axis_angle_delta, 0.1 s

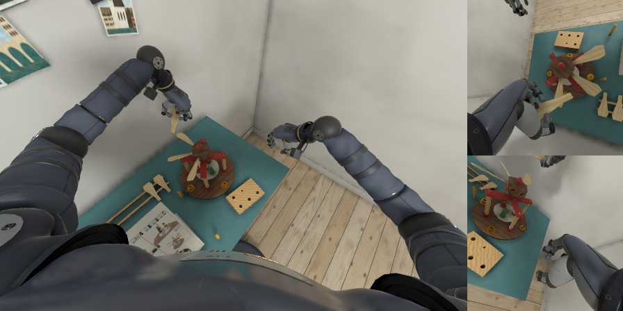R 520 -100 263, 5 -3 -100, 58 81 1, 30, tips 15 25 124, 24 69 125, 7 70 126, -9 40 65, -21 39 60. L 554 307 324, -7 44 -90, -19 88 44, 15, tips 17 -24 106, 17 -66 108, 6 -43 71, -10 -40 63, -21 -40 57. Base. Camera 118 11 818, 52 8 -85, 15 -99 0

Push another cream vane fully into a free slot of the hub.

right position: 0.0 0.0 0.0; gripper: 3.0; thumb: 0.0 0.0 0.0; middle: 0.0 0.0 0.0; little: 0.0 0.0 0.0
left position: 2.5 -4.1 -1.9; rotation: 0.44 0.07 -0.89 3.4; gripper: 1.3; thumb: 0.0 -0.1 -0.1; index: 0.0 0.3 -0.1; middle: 0.0 0.0 0.0; ring: 0.0 0.0 0.0; little: 0.0 0.0 0.0
base: 0.0 0.0 0.0
